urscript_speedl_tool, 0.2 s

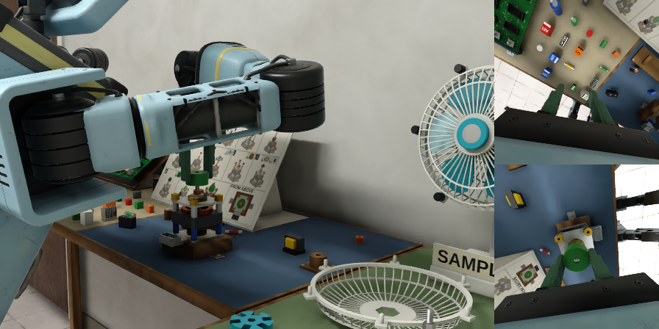R -98 213 1132, -1 100 0, -75 0 -66, 45. L -379 202 1405, 0 100 0, 88 0 -47, 47. Base. Camera 371, 0 17 99, 100 -1 0

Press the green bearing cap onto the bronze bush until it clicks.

speedl(in_tool([0.000, 0.001, 0.060, 0.00, 0.00, 0.00]), a=5) # right
rq_move(174) # right
speedl(in_tool([0.000, 0.000, 0.000, 0.00, 0.00, 0.00]), a=5) # left
rq_move(145) # left
set_base([0.000, 0.000, 0.00])
